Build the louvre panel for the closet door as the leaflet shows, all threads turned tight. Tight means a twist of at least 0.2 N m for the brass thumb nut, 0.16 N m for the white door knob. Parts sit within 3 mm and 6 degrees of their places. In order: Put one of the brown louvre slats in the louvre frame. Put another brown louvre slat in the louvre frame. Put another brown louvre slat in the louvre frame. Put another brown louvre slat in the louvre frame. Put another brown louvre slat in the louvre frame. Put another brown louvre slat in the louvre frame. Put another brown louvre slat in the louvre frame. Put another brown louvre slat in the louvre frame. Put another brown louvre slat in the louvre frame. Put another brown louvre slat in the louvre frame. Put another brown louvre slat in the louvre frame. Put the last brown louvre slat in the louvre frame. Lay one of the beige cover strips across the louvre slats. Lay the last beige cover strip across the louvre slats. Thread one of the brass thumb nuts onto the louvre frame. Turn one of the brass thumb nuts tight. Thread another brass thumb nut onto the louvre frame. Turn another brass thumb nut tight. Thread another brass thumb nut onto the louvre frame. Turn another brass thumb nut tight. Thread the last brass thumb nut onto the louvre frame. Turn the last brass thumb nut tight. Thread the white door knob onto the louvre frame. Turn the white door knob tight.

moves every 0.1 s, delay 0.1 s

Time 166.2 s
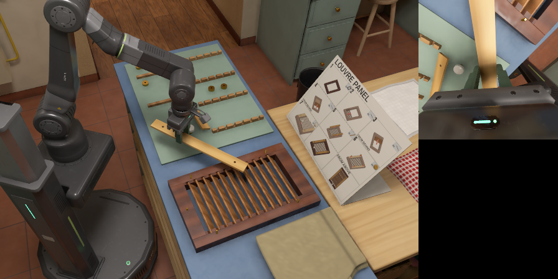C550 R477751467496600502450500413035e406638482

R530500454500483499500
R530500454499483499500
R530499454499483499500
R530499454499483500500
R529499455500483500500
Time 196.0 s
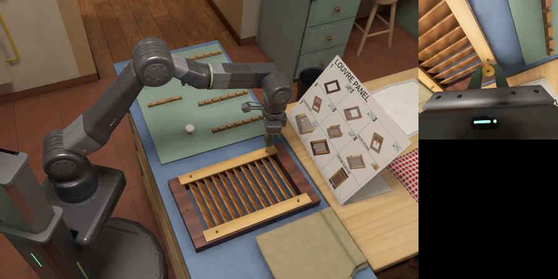C550 R549753465500600499499501600025e461664459

R499524499
R500525499
R499517500
R498511500
R499507500
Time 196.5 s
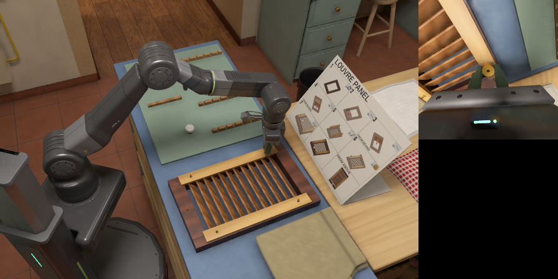C550 R549763465500600500499500600025e464667459

R499503500
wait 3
R499500500
hold
hold
R499500500500523500500
R499500500500546500500
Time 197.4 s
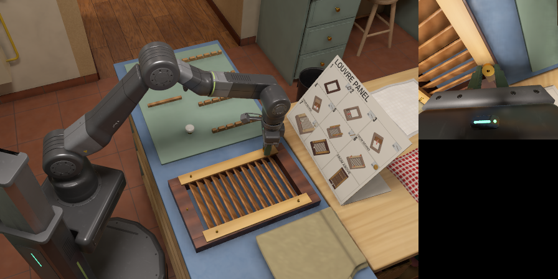C550 R549765465500600500499500600025e465668460

R499500500500554500500
R499500501500554500500
R499500501500554500500
R499500501500554500500
R499500500500555500500
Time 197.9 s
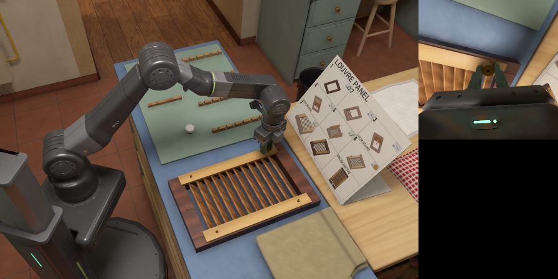C550 R549765464500600500581500559025e465668460

R499500500500555500500
R499500500500555500500
R500500501500554500500
R500500501500554500500
R500500501500555500500
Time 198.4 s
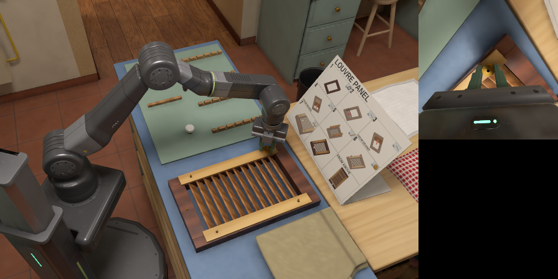C550 R549765464500600500592500462025e464668460

R500500500500555500500
R500500500500554500500
R500500500500554500500
R500500500500555500500
R500500500500555500500
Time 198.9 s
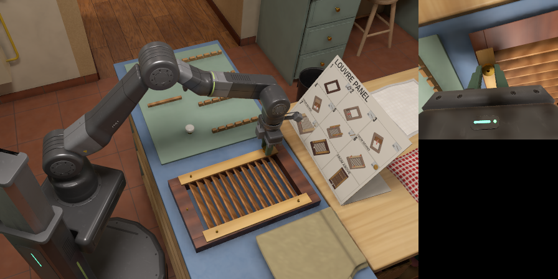C550 R549765465500600500515500401025e465668460

R500500500499555500500
R500500500499555500500
R499500500500554500500
R499500500500554499500
R499500500500555500500
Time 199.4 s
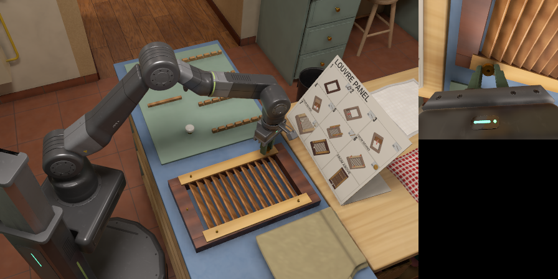C550 R549765465499600500423499436025e465668460

R499500500500555500500
R499500500500555500500
R499500500500554500500
R499500500499554500500
R499500500500555500500
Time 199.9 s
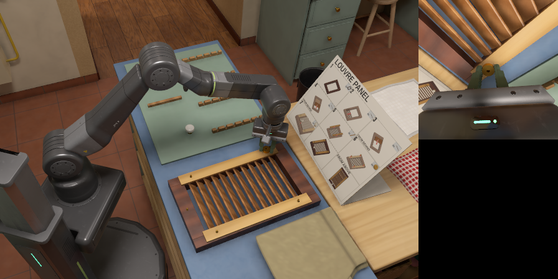C550 R549765465500600500405499532025e465668460

R499500500500552500510
R499500500500535500508
R499500500500516500500
R499500500500505500500
hold
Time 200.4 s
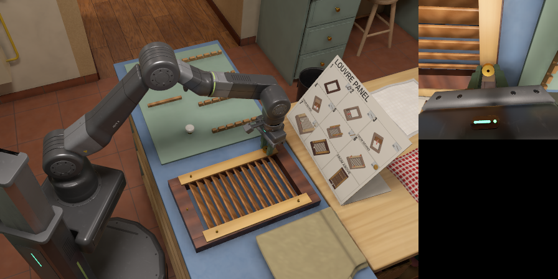C550 R549765465500600500452499588029e465668460

R499499500
hold
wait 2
R499499500500478500500
R499499500500456500500
R499499499500448500500
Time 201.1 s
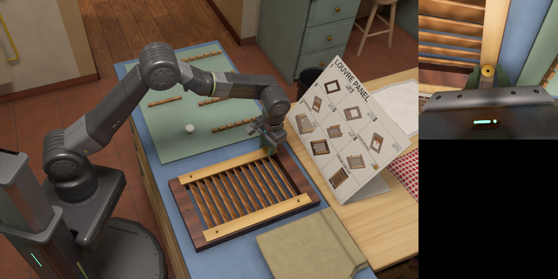C550 R549765465499600500442499581033e465668460

R499499499500447500500
R499499500500447500500
R499499500500447500500
R499499499501446500500
R499499499501446500500
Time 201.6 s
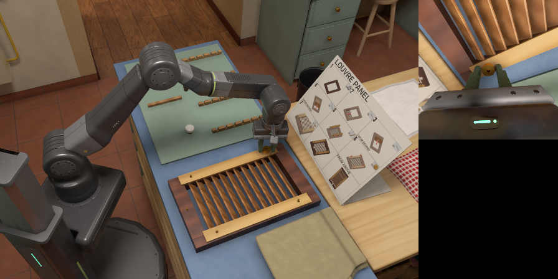C550 R549765465499600499401499486033e465669460

R499499500500447500500
R499499500500447500500
R499499500500447500500
R499499499500447500500
R499499500500447500500
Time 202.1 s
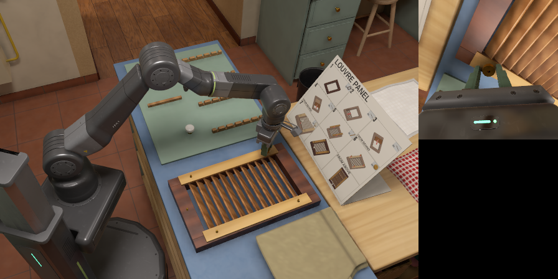C550 R550765465500600499459499409033e465668460

R499499500500447500500
R499499500500447500500
R498499499500447500500
R498499499500447500500
R499499500500447500500
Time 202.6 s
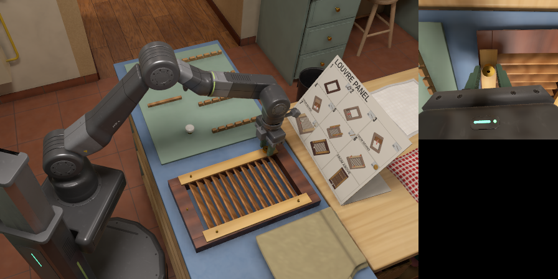C550 R549765465500600499546499411033e465668460

R500499500500447500500
R499500500500447500500
R499500500501447500500
R499499500501447500500
R499499499500447500500
